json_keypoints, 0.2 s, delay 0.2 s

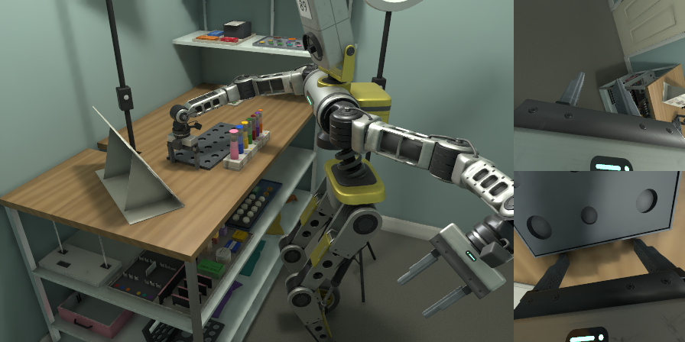R 553 -247 819, 0 0 -100, -86 51 0, 110. L 63 757 1089, 71 4 -70, 45 -80 41, 50. Base. Camera 360 1239 1606, -6 -87 -49, -100 7 0
{"right": {"points": [553.0, -246.6, 938.6, 608.8, -280.2, 818.7, 497.4, -213.6, 818.5]}, "left": {"points": [-22.7, 751.7, 1172.8, 78.7, 729.0, 1103.2, 47.1, 785.0, 1074.5]}, "base": [0.0, 0.0, 0.000]}

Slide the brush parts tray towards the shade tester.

{"right": {"points": [526.3, -286.8, 936.6, 582.4, -320.4, 816.8, 470.9, -253.6, 816.4]}, "left": {"points": [-22.8, 751.7, 1172.6, 78.6, 729.1, 1103.0, 47.0, 785.0, 1074.3]}}
